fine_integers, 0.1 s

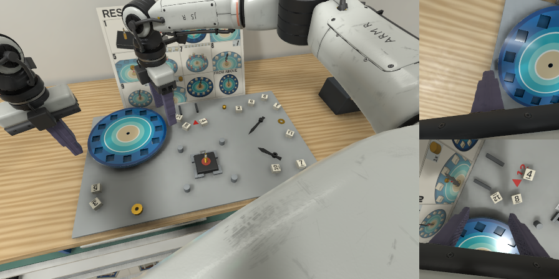R 574 -158 56, 0 0 -100, -100 -1 0, 80. L 570 94 55, 0 0 -100, 2 -100 0, 0. Base. Head -32 52. Camera 133 -40 479, 52 -33 -79, -53 -85 0
57447,-15802,5559,22350,-22073,-15,8017,57045,9352,5544,-31381,-271,-41,0,0,0,0,-5569,9083

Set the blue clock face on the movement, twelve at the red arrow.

57442,-15731,4168,22364,-22052,-18,8017,57021,9111,4194,-31380,-268,-38,0,-18,0,0,-5565,9083
